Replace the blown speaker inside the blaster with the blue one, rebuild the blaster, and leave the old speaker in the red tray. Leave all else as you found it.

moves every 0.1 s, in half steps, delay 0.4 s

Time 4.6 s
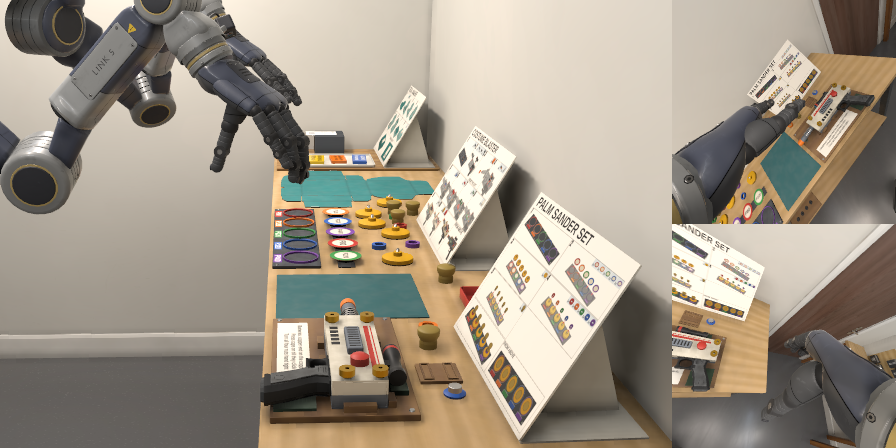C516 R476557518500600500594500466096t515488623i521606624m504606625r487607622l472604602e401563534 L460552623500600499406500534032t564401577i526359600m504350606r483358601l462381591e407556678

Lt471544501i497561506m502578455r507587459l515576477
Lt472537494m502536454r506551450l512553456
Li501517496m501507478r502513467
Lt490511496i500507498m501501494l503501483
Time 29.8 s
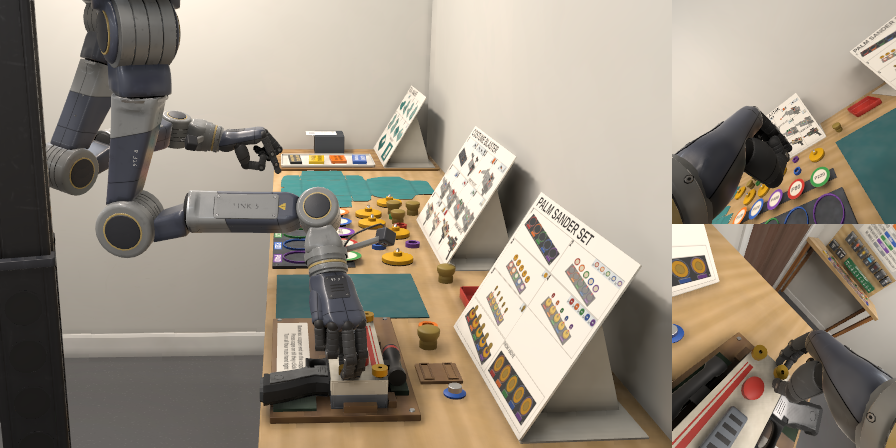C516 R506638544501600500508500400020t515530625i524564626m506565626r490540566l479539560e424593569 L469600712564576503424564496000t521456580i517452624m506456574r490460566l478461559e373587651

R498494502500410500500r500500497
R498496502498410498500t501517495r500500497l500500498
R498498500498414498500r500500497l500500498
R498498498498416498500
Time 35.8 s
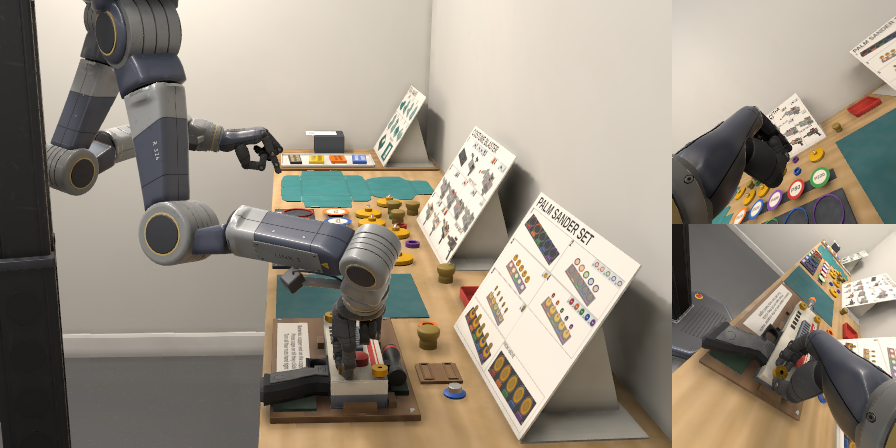C516 R506638544500600500478500598016t515531624i524562625m506562625r490543556l478542551e446587547 L469599712564577503424564496000t521456580i517452624m506456574r490460566l478461559e373587651

R498498502500540500500t500506498i500497499m500497498
R498498502500588500500t500499500i500501500m500501500
R498498502500614500500t501498500i500502500m500502500
R498498502500618500500t501497500i499504500m500503500
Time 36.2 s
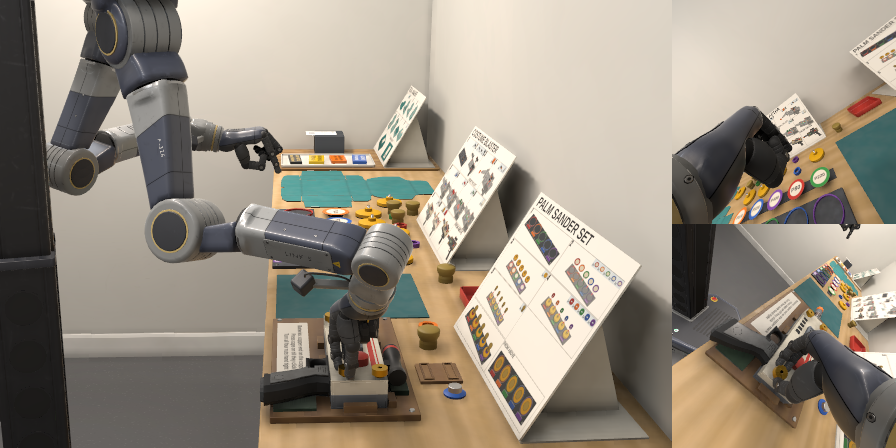C516 R506638544500600500480499598016t515531624i524562625m506562625r490543556l478542551e447587547 L469599712564577503424564496000t521456580i517452624m506456574r490460566l478461559e372587650

R496498500500618500500t501496500i500504500m500504500
R496500500500618500500t501495500i500505500m500506500r500499504l501498502
R498500502498616500500t500497500l500499503
R498500502498614500500r500498507l501498505
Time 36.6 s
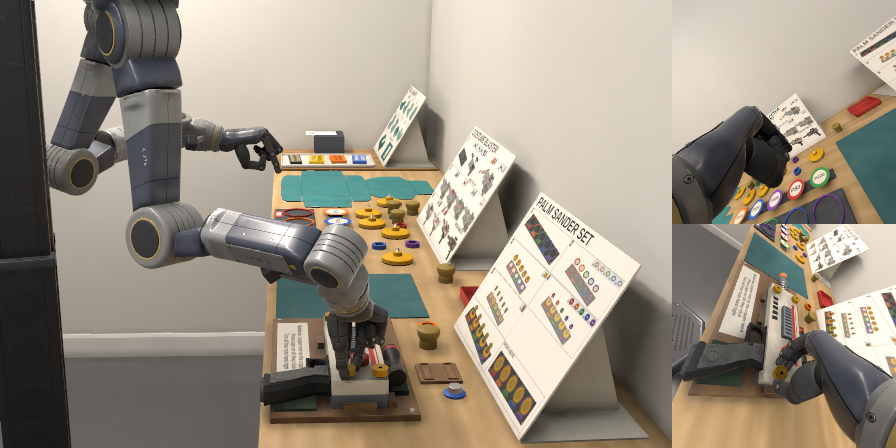C516 R506638544500600501550500587021t514528624i524564625m506564625r490543556l478542551e434592561 L469599712564576504424564496000t521456580i517452624m506456574r490460566l478461559e373587650

R498498502498604500500m501501500l500499503e450482576
R498500502500592500500i500501500r500500504
R500500502500586500500r500500502l500500502
R500500502498582500500r500500502e488490532
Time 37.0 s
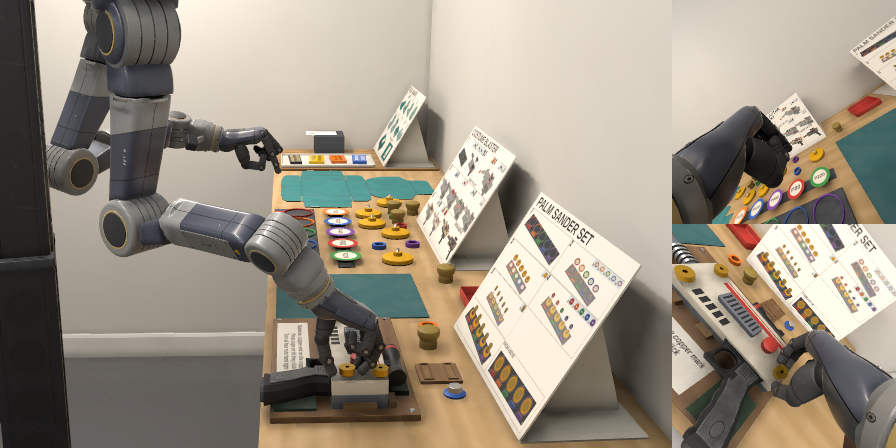C516 R506638544499600501600501506030t515524624i524569625m506570625r490541561l478540555e419592581 L469600712564577503424564496000t521456580i517452624m506456574r490460566l478461559e373587651

R502500502498580500500
R502500502500582500500t500503500i500497500m500496500r500499502l501499502
R500500502500584500500t500504500i500496500m500495500
R502500500500586500500e534518444
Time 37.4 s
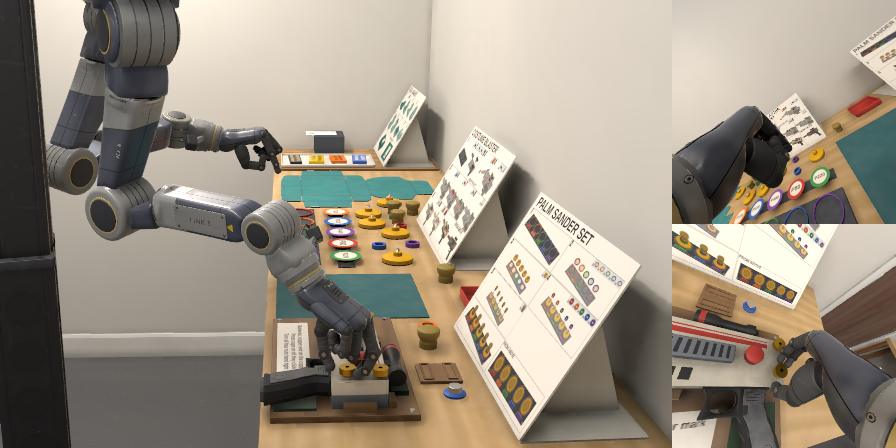C516 R506638544500600501587501451031t515524624i524570625m507570625r490541564l478540557e414589591 L469600712564576503424564496000t521456580i517452624m506456574r490460566l478461559e373587651

R502500498500584500500t500503500i500496500m499500500l500500501
R496502496500578502500t500503501i500496501
R492502496500572502500e570500342
R494500496500564502500t500501500i500499500m500499500
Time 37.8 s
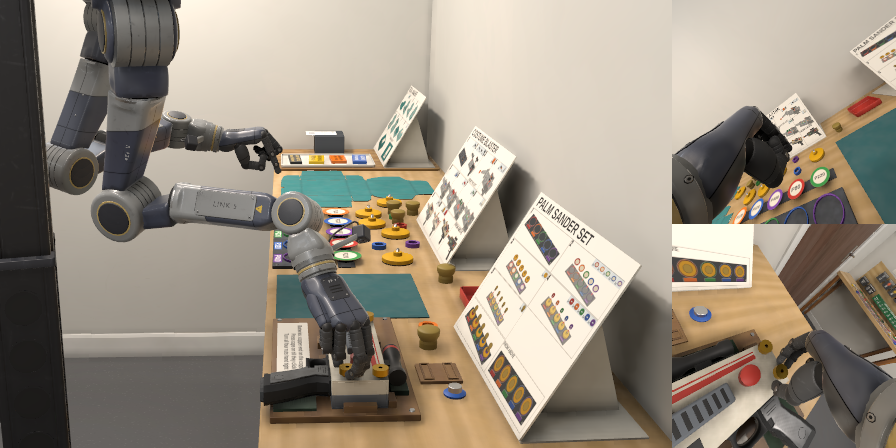C516 R506638545501600501541501409025t515527624i524566625m507567626r490540566l479539559e418591586 L469600713564576503424564496000t521456580i517452624m506456574r490460566l478461559e373587651

R500498500502516502500t501506498i499497499m501496499r500500499l500500499
R500498502502456502500t502514495i499494497m500492497r500500497l501500497e452508572
R498498504502422500500t502520494i499491497m500491497
R496496502500414500500i499492497r500500497l501501497
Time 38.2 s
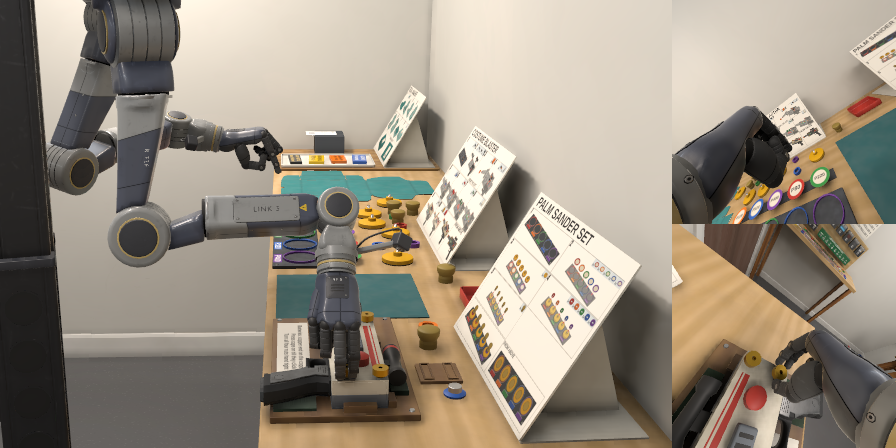C516 R506638544501600500488500401022t515528625i524563626m506567625r490540566l478539560e431592558 L469599712564576503424564496000t521456580i517452624m506456574r490460566l478461559e373587651

R496496500498412498500i498491497m500492497r500500497l501501497
R496496498498412498500i498490497m500491497r500500497
R498496498498418498500r500500497l500500498
R498496498498424498500r500500497l500500498e488494514
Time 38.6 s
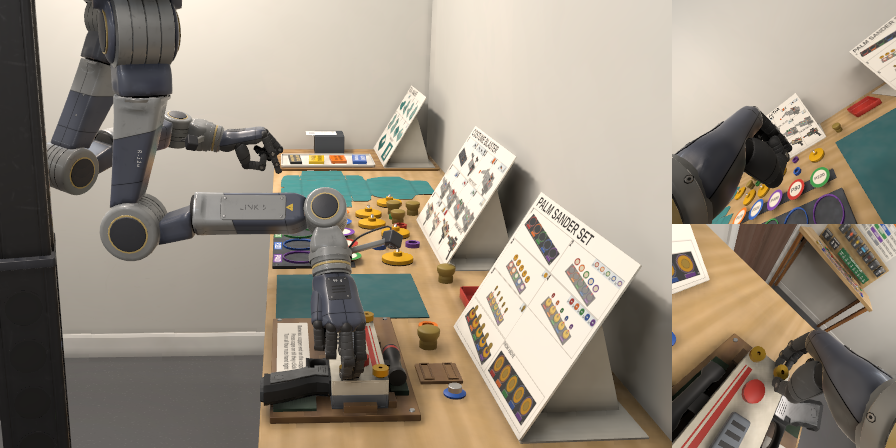C516 R506638545500600502534502406016t516532624i524562625m506564625r490540563l479539557e419592581 L469599712564576503424564496000t521456580i517452624m506456574r490460566l478461559e372587650

R498496498500424498500
R498496498500420498500t500517494r500501497l500501498
R498496498500416498500
R500496498500410498500
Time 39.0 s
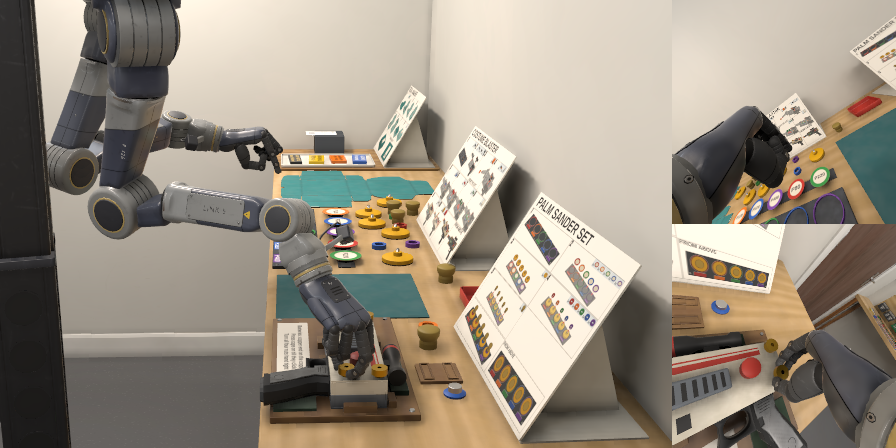C516 R506638545499600501586501449016t516531624i524562625m506563625r490540559l479540553e414589592 L469600712564577503424564496000t521456580i517452624m506456574r490460566l478461559e373587651

R500496498500396498500
R500496498502386498500t499517494r500501499l500501499
R500496498502380500500
R500496500502380500500e572496392
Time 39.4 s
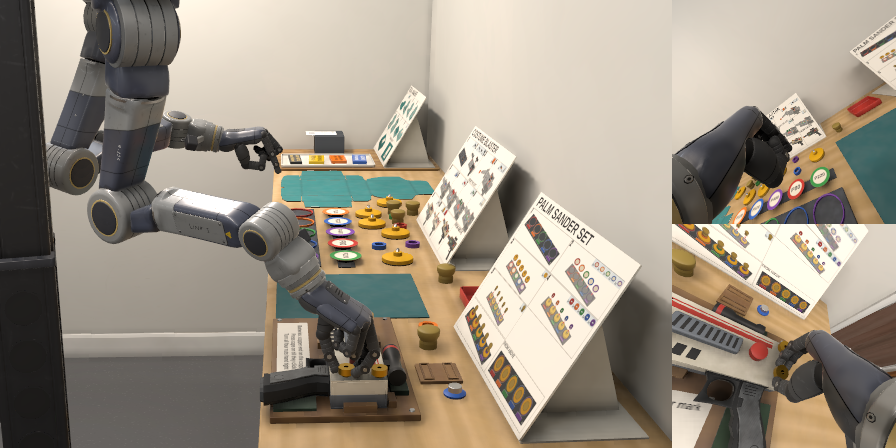C516 R506638544499600500599501512016t516531624i524562625m506563625r490541557l479541552e417591584 L469599712564576503424564496000t521456580i517452624m506456574r490460566l478461559e373587651

R500496500502380500500r499502499
R498496500500380500500t500511497i499495498m500495498r500501500
R498494500500380500500t500502500i500499500m500499500r500499500
R498494500500418502500t500499500i500502500m500502500r500499500
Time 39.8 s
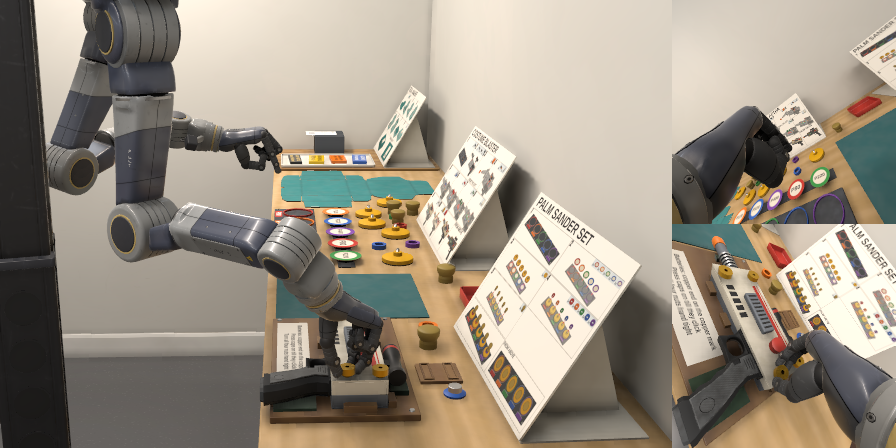C516 R506638544500600500562500578016t516531624i523561625m506563625r490541556l478542551e431593565 L469599712564576503424564496000t521456580i517452624m506456574r490460566l478461559e373587651

R498496502502510502500t500498500i500503500m500503500r500499500
R496496502500586500500t499497500i500504500m500504500
R494496502500614500500t499496500i500506500m500505500r500500502l500499501
R494498500500618500500r500499504
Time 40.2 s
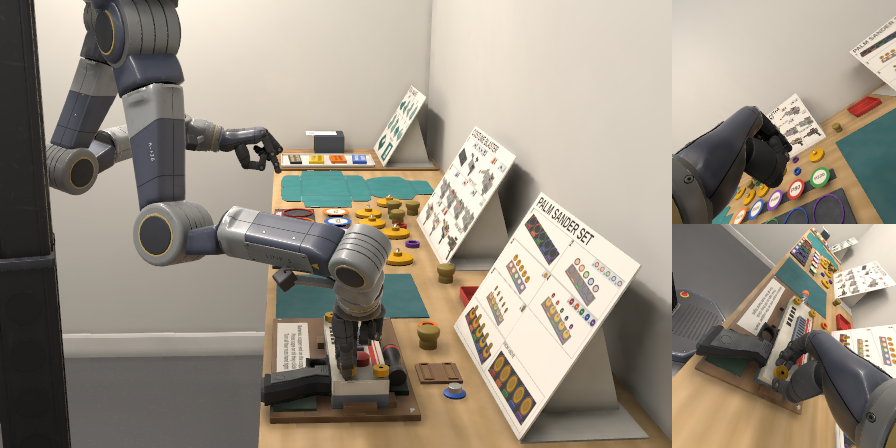C516 R507638544500600500490500599020t516529624i524563625m507564625r490541556l478542551e444588548 L469600712564577503424564496000t521456580i517452624m506456574r490460566l478461559e373587651

R498500500500618500500t500497500r500499507l501498505
R500500500500618502500t500498500l501499504
R498500502500618502500r500500504l501498504
R498500500500614500500r500500502l500499504e442486590
